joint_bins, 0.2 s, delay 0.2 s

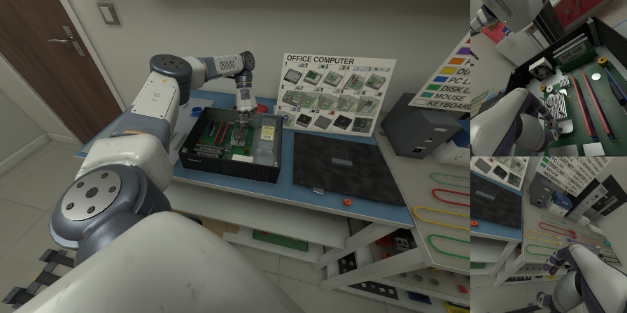R joints 120 78 -102 139 75 -79 63, 423 -268 186, 0 0 -100, 100 0 0, 37, tips 15 20 124, 24 73 125, 6 73 125, -10 40 66, -22 39 60. L joints 95 51 -111 48 131 -105 -133, 537 451 64, 2 -2 -100, 63 78 0, 5, tips 18 -32 124, 16 -60 125, 7 -45 63, -10 -43 56, -22 -41 51. Torso joints 596. Base. Head 45 48. Camera 106 56 506, 47 48 -74, 71 -70 0

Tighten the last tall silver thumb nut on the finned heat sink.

127 128 127 128 127 129 128 99 128 128 128 128 128 128 128 128 128 128 128 128 128 128 128 131 140 126 133 152 147 175 26 128 133 128 128 124 128 128 128 128 128 128 128 128 128 128 129 128 128 128 128 128
